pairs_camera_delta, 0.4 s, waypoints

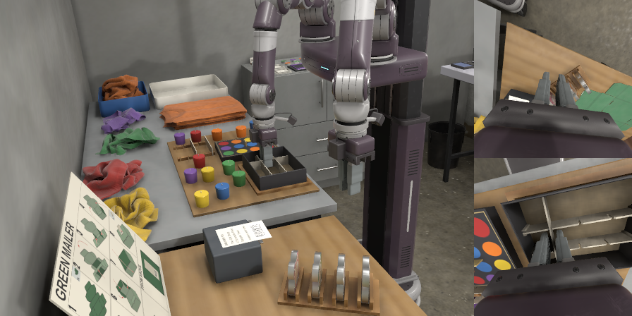R 94 13 1440, 8 91 41, 26 38 -89, 16. L 246 61 989, 9 91 40, 45 32 -84, 16. Base. Camera 634, -8 -91 -40

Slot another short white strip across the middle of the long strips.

R: position x=-16 y=-40 z=-8 rotation rx=-0.2 ry=-3.1 rz=-1.4 grip=+4 | L: position x=+0 y=+0 z=+0 | base forward=+0 left=+0 turn_left=+0.0
